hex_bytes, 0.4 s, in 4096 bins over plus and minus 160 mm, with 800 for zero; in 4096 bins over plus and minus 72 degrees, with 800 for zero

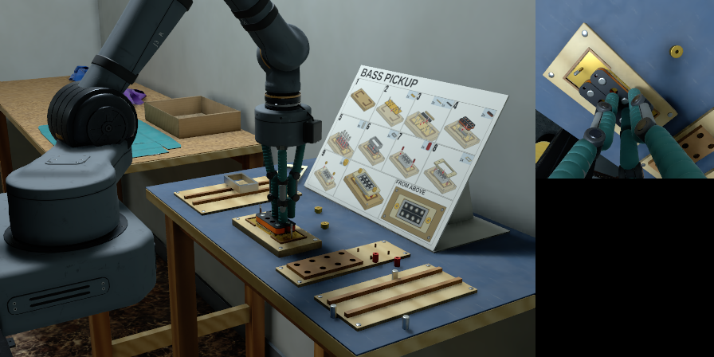R 26 445 1174, 0 100 0, 89 0 45, 16. Base. Camera 493, 0 31 95, 100 1 0

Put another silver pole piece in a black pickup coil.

7AB81672A7FD806800DFD800800800
